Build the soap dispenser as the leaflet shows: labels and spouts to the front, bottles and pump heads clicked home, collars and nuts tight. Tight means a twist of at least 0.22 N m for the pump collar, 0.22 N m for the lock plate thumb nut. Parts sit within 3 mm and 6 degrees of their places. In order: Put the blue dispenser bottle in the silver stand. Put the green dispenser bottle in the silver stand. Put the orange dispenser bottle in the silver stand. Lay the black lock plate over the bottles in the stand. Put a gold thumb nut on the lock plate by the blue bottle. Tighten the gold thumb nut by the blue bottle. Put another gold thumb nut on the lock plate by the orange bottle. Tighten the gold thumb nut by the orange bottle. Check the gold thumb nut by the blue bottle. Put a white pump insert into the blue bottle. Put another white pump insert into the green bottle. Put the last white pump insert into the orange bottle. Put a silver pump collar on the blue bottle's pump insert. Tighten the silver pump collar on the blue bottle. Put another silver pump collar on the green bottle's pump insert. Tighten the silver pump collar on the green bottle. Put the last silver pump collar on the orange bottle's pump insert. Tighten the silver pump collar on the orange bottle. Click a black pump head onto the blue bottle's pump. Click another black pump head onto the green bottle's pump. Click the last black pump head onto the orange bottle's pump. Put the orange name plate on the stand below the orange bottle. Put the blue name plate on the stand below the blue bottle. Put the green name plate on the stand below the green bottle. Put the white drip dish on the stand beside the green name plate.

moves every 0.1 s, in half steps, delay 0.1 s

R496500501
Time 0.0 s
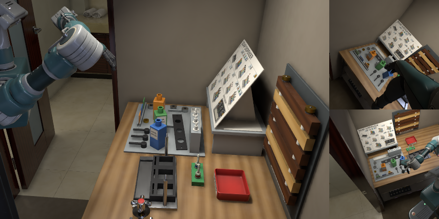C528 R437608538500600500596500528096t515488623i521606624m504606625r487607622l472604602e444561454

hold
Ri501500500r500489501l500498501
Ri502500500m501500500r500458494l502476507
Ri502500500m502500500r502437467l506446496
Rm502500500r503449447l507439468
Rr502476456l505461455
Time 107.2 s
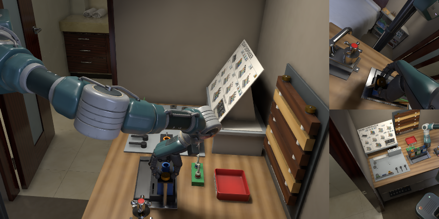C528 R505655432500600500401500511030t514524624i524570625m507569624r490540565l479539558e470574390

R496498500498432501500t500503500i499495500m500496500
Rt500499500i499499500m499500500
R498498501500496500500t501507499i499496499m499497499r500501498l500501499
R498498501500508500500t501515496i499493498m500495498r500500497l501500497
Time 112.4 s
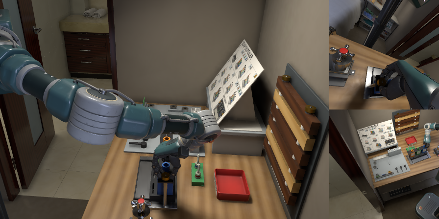C528 R505655432499600499415500553019t512529624i524564625m506562624r491540560l479539555e465574382

R496498500502524499500t502499500i500503500m500502500l500500501
Rt502499500i500504500m500502500
R497500503500492500500t502496500i500505500m500506500r500500501
R496500501500454500500t503495500m500506501r500500502l500500502
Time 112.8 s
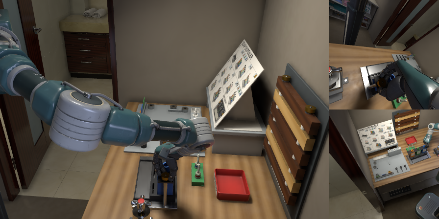C528 R505654432499600499435500576024t512526624i524567625m506564624r491540562l479539556e461573377

R496498501499412498500m500505501
R498498505500392500500t501498500r500500502e547506572
R497498503498386501500t500504500i499497500m500498500r500500503l500500502
R496498501498386501500t500506500i499495500m500495500
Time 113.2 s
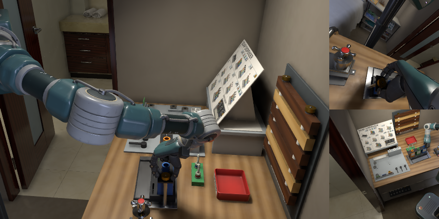C528 R505655432499600500402500522034t515522624i524571625m506570625r491540564l478539558e470575390

R496498501500394500500e523494543
R496496501500432500500t500505500i500495500m500495500
Rt500504500i500498500m500496500
Rt500503499m500499499
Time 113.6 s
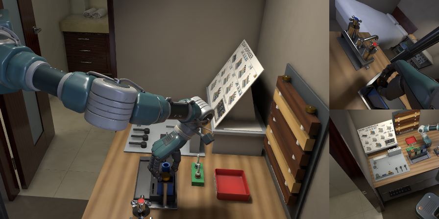C528 R505654432499600500408499461023t515527625i524567626m506564625r491540566l478539560e473574395

R498500501498508501500t501510497i499495498m500497498r499500498l501500498
R498500501499546498500t501516495i499492497m500495497r500500497
R497498499499588498500l501501497
R495498498500608500500t502514496i499491498m500495499r500500497e474504454
